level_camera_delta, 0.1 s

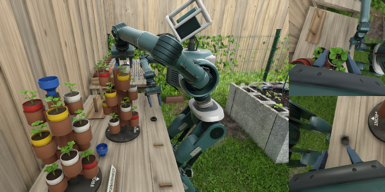R 66 525 1010, 20 87 -46, -92 0 -39, 60. L -111 219 893, -2 87 50, 100 0 4, 55. Base. Camera 611, -1 41 91, 100 2 0

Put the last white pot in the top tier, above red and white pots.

R500500500 L500513500500500500497 B500500500
